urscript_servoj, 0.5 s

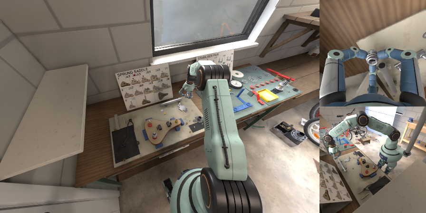R joints 25 55 61 3 57 -152, 573 -276 43, 0 0 -100, -59 81 0, 26, tips 0 -22 132, 17 10 132, -18 10 132. Torso joints 283. Base. Head -22 51. Camera 43 182 709, 59 -23 -77, -37 -93 0
servoj([0.4340, 0.9618, 1.0732, 0.0600, 0.9931, -2.6602])
rq_move(209)
set_thumb([0.000, -0.022, 0.132])
set_index([0.017, 0.010, 0.132])
set_middle([-0.018, 0.010, 0.132])
set_torso([0.283])
set_base([0.000, 0.000, 0.0000])
set_head([-0.3761, 0.8860])

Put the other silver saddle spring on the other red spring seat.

servoj([0.3374, 0.7166, 1.4167, 0.0504, 0.8921, -2.5632])
rq_move(237)
set_thumb([0.000, -0.019, 0.130])
set_index([0.014, 0.008, 0.129])
set_middle([-0.013, 0.008, 0.130])
set_head([-0.3747, 0.8864])
